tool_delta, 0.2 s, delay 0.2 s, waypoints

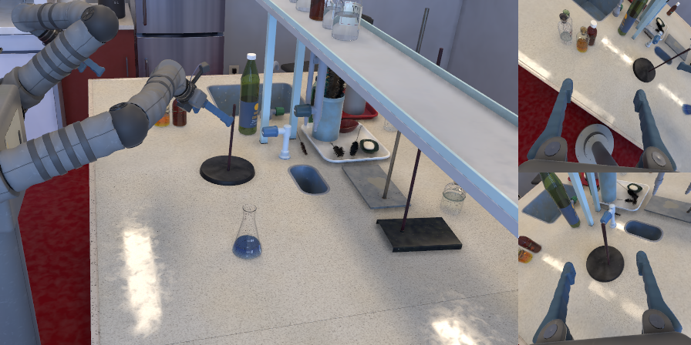R -103 709 1609, 47 67 58, 77 0 -63, 124. L -525 646 1784, 60 73 32, 64 -20 -74, 124. Camera 964, 3 49 87, 100 -6 0

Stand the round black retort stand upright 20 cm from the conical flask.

R468501556501499500456 L500500500
